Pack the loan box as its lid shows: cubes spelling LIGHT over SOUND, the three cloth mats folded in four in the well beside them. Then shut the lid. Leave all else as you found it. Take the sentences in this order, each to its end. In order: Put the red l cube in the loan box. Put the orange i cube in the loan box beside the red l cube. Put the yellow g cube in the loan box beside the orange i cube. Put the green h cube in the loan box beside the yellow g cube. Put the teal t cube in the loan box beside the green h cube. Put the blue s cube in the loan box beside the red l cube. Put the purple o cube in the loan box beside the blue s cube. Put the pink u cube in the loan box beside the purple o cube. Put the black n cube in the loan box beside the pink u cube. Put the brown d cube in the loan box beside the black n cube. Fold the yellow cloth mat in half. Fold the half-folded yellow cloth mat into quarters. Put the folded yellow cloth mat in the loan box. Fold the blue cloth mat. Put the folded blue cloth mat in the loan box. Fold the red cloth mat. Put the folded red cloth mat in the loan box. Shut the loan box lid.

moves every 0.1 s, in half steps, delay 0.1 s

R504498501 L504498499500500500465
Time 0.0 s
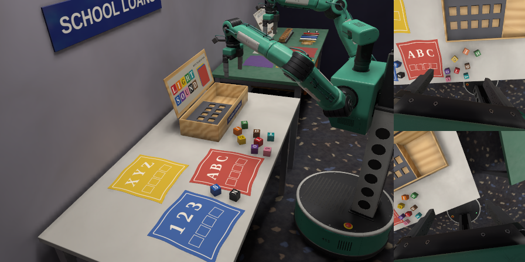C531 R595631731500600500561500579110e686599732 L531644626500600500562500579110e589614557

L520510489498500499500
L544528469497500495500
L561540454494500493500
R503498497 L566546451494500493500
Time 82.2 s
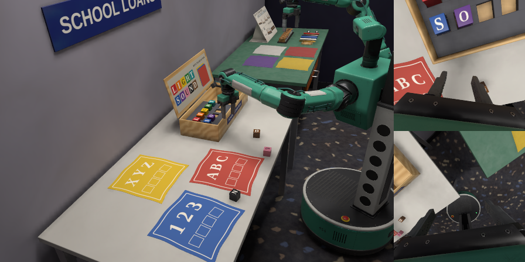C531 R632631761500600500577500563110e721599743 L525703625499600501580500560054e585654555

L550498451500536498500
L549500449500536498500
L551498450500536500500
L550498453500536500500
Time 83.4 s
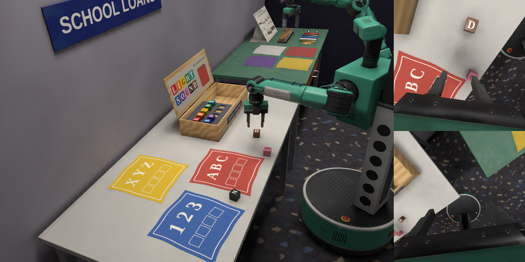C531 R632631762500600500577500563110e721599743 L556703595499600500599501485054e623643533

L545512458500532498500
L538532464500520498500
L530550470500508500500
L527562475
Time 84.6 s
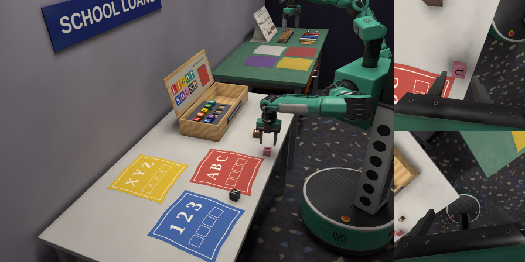C531 R632631762500600500577500563110e720599743 L568723583500600500594500466054e640647526

L502558500500498500500
L504534501
L502510501
L502498500
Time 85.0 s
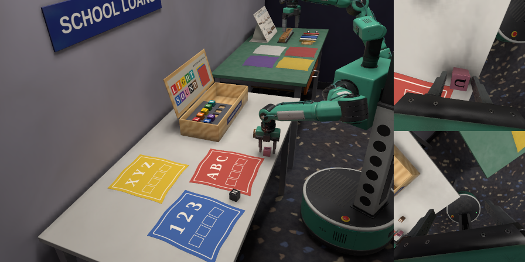C531 R632631761500600500577500563110e720599743 L568733583501600500595500467054e636648527

hold
L502498500500500500492
hold
L502498500500500502492
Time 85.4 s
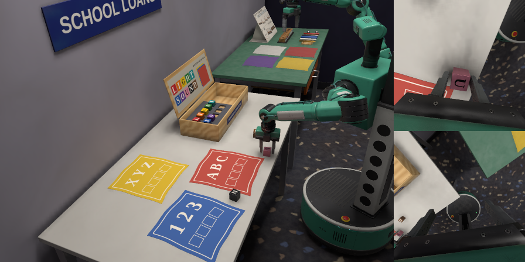C531 R632631762500600500577500563110e720599743 L568733583501600500595500467046e636648527

hold
L504498499500500500492
hold
L502498500500500500492
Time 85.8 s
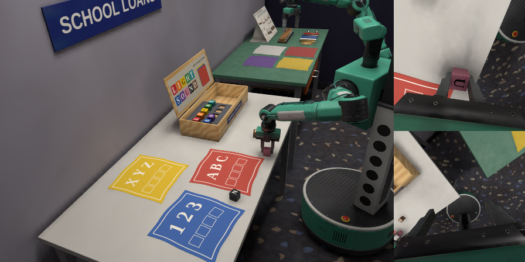C531 R632631762500600500577500563110e720599743 L568733583500600500595500467034e636648527

hold
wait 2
L500458502
L499422504500496500500
L495420512500486500500
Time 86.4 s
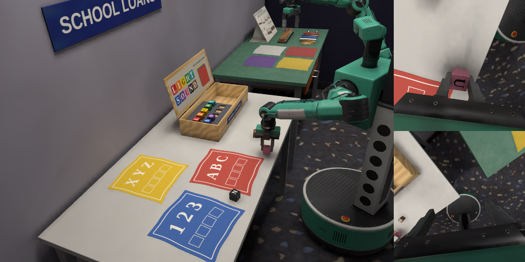C531 R632631761500600500577500563110e720599743 L567728583500600500595500468034e637648527

L487442522500476500500
L480460528500468500500
L477468532500464500500e462496512
L477472532500462500500
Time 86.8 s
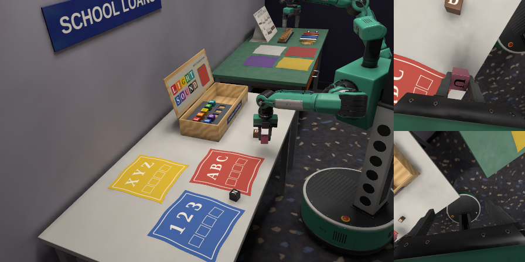C531 R632631762500600500577500563110e720599743 L564716588500600500599500486034e635645528

L477472532500462500500
L478470534500462500500
L478470534500464500500
L477472532500464500500
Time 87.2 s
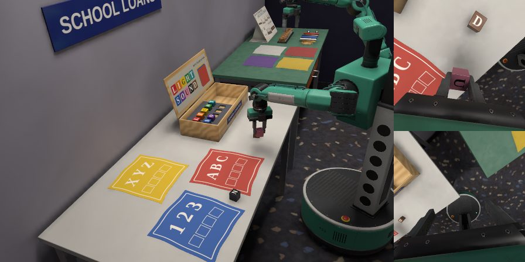C531 R632631762500600500577500563110e721599743 L558711595500600500599500514034e627643531

L477470532500464500500
L478470534500464500500
L478472534500464502500
L477474532500462502500
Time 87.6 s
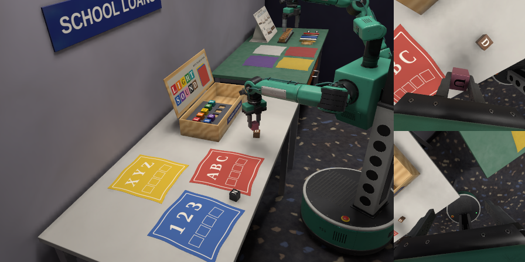C531 R632631762500600500577500563110e721599743 L553705602500600500592500540034e619641535

L479478532500462500500
L479486532500464500500
L477492532500464500500
L479496530500462502500
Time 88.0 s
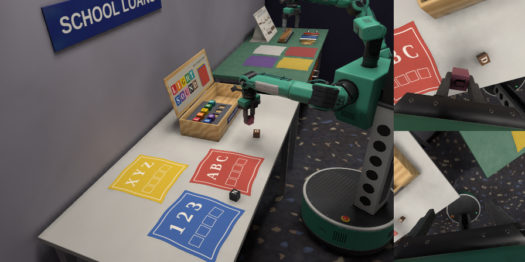C531 R632631762500600500577500563110e721599743 L548702609500600500577500563034e611640540

L479498530500464502500
L479496532500464500500
L479496532500464500500
L479498532500462500500
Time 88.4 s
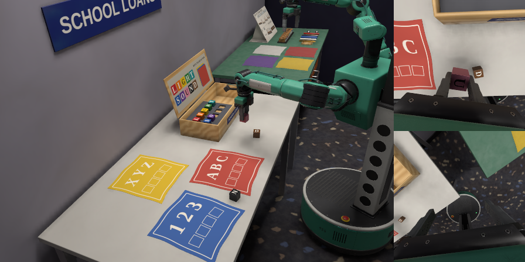C531 R632631761500600500577500563110e721599743 L542701616500600500557500582034e604640545

L479498530500464502500
L481498530500464502500
L481496532500462502500
L479498532500462500500e468498531
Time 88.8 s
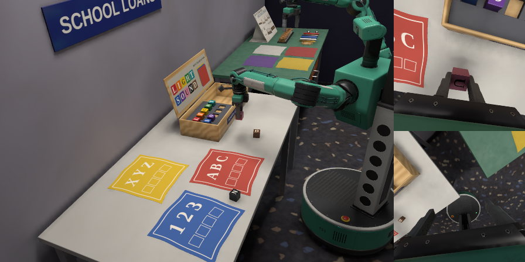C531 R632631762500600500577500563110e721599743 L537701623500600500533500595034e597641550

L479498530500464500500
L479498532500464500500
L481496532500464502500
L479496532500464502500
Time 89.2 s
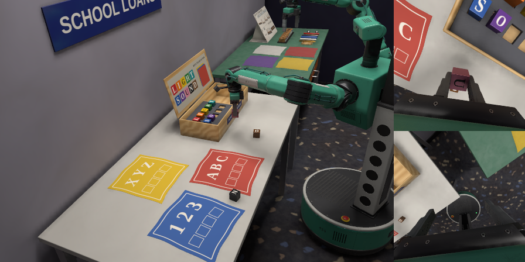C531 R632631762500600500577500563110e721598743 L532702630500600499506501600034e591640556

L479496530500464502500
L479498530500462500500
L479498532500462502500
L479496532502464501500e486476543
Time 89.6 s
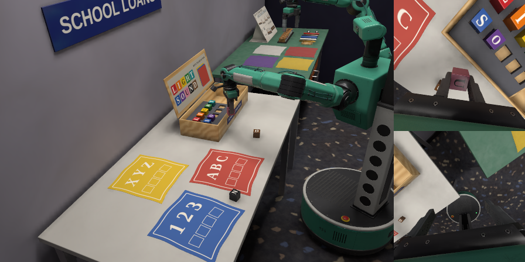C531 R632631762500600500577500563110e721598743 L527702636501600499478501598034e586638563

L479496530502464501500
L481496530500464500500
L481496532500464500500
L479496532500464502500
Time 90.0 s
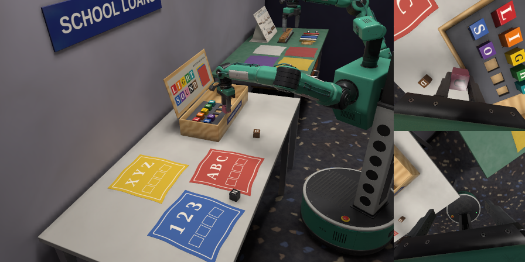C531 R632631762500600500577500563110e721599743 L522701643501600499453501588034e583633572

L479498530500462502500
L479496530500462502500
L481496530500464500500
L479496532500464500500
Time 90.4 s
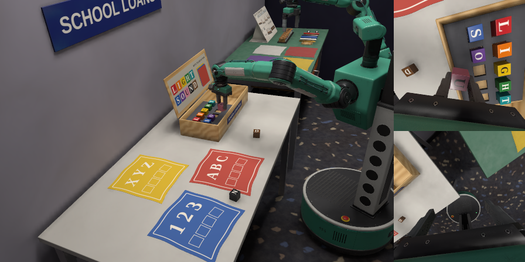C531 R632631762500600500577500563110e721599743 L517701650500600499431501572034e581629582

L479498532500464502500
L479498532500464502500
L481500530500464502500
L483516525500472500500
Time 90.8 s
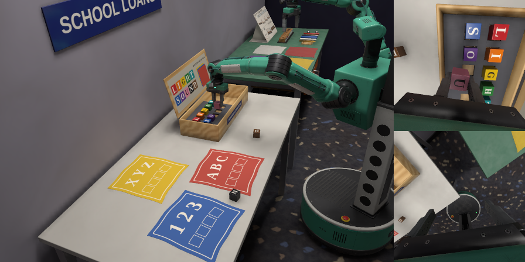C531 R632631762500600500577500563110e721599743 L512702656500600499414501551034e578626592

L485532522500484500500
L486548518
L489552515502498501500
L496536509e488512519
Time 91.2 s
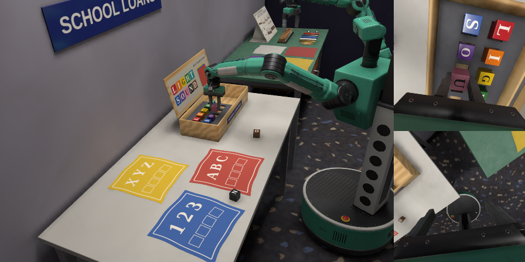C531 R632631762500600500577500563110e721599743 L508710661501600499409501541034e575628600

Le495502514
hold
hold
L503508497
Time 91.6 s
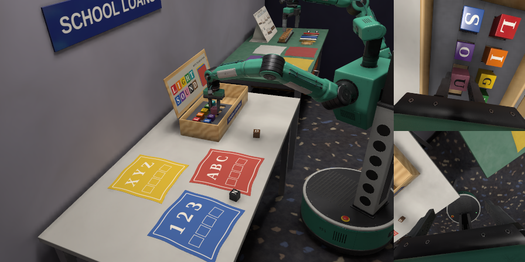C531 R632631762500600500577500563110e721598743 L507713662500600500409500541034e574630601

L503518497
L503524497
L504522499
L504512499
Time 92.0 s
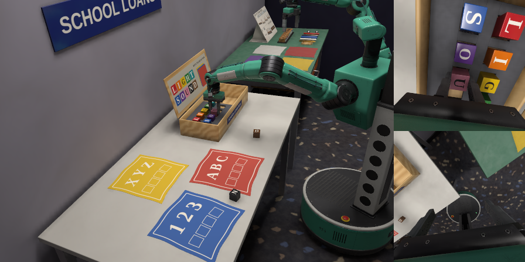C531 R632631762500600500577500563110e721598743 L507717661500600500409500541034e573631601

hold
hold
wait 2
L502498500498500500510
L502498500498500500508
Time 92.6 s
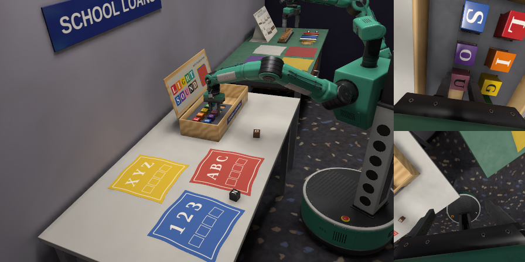C531 R632631762500600500577500563110e721598743 L507719661500600500409500541034e573631601

L504496501500500500500
hold
hold
hold
L502456500
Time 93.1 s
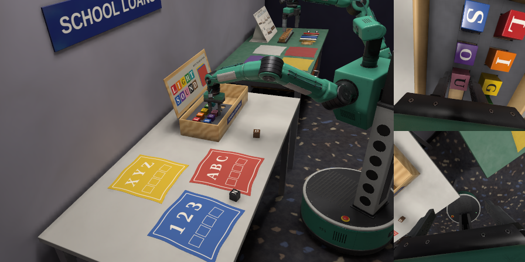C531 R632631762500600500577500563110e721598743 L508719662500600500409500541042e573631602

L502422500
L504436499
L504476499
hold
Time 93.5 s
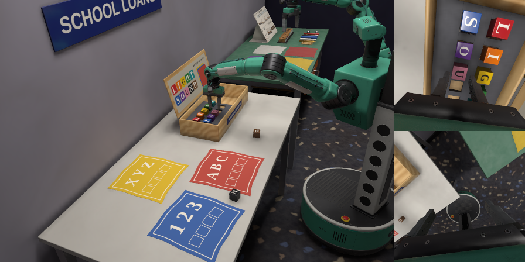C531 R632631761500600500577500563110e721598743 L508708662500600500409500541042e575628600

hold
hold
hold
L504494499
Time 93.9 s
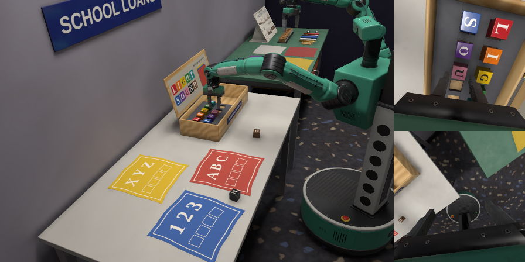C531 R632631762500600500577500563110e721599743 L507708662500600500409500541042e575628601

hold
hold
hold
L507480463500502500512
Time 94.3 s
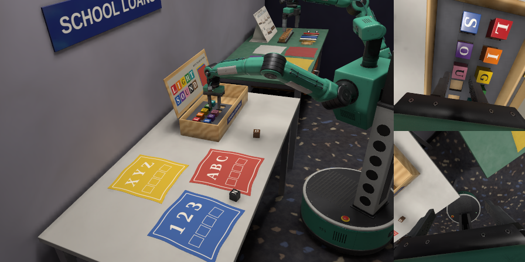C531 R632631762500600500577500563110e721598743 L508708662500600500409500541042e575628601

L510466425500508500500
L511470403502518500500
L510484401500528500500e519516421
L508494401498534500500e520522423
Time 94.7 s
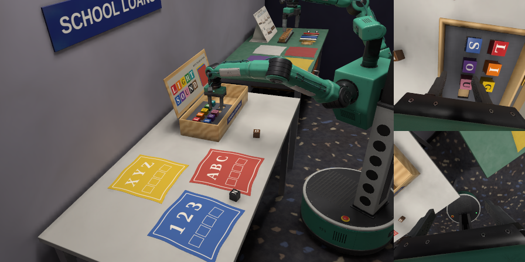C531 R632631761500600500577500563110e721598743 L509703646500600501413500549054e578629588

L510496399498538500500e521528420
L510498401500538500500e522534422
L510498399500536500500e525534426
L510498399498536499500e527532434
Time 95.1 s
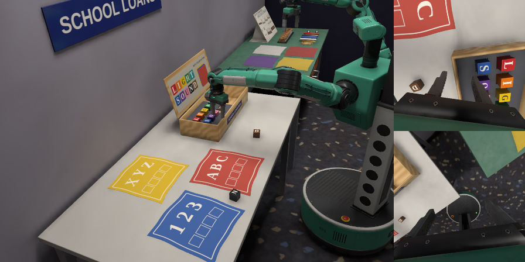C531 R632631762500600500577500563110e721599743 L511703625499600501429499571054e584634570

L509498397498536499500e531522443
L511500396498536500500e534514448
L512498398498536500500e536508454
L512496398498536500500e535506460
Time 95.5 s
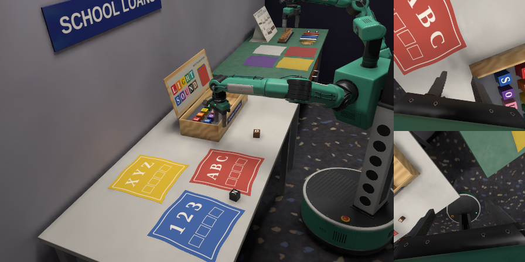C531 R632631762500600500577500563110e721599743 L512703604500600500450499586054e591639556

L509496397500536500500e536504464
L510498399500536498500e534502469
L510498399498536499500
L510498399498536500500
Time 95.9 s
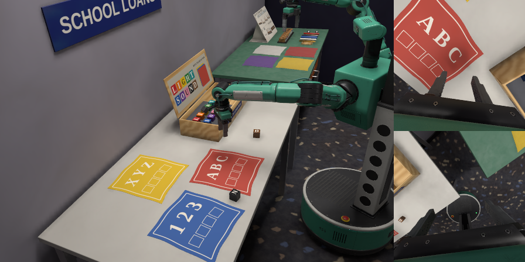C531 R632631761500600500577500563110e721599743 L514703582500600500474500597054e600640548

L510498399500536500500
L510496399500536500500
L510498401498536500500
L510498399498536500500
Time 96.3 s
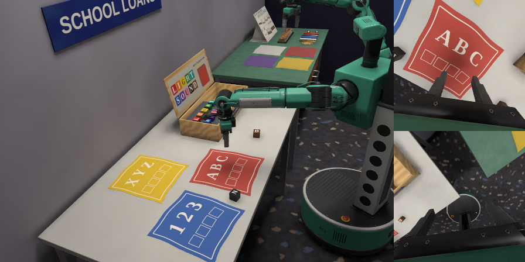C531 R632631761500600500577500563110e721599743 L516703561500600501501499600054e607641542

L510496399500534500500
L510496399500534500500
L508498401498536500500
L508498401498536500500
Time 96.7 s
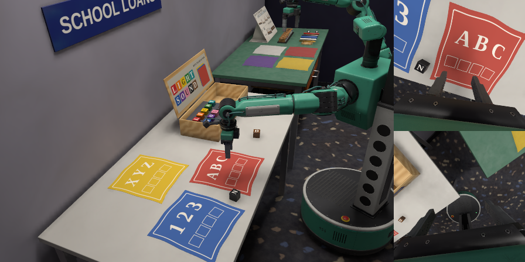C531 R632631761500600500577500563110e721599743 L518703539500600500527500596054e611644538

L508498401500536500500
L509504405500534500500e495518497
L510516415498530500500
L506534435498518500500
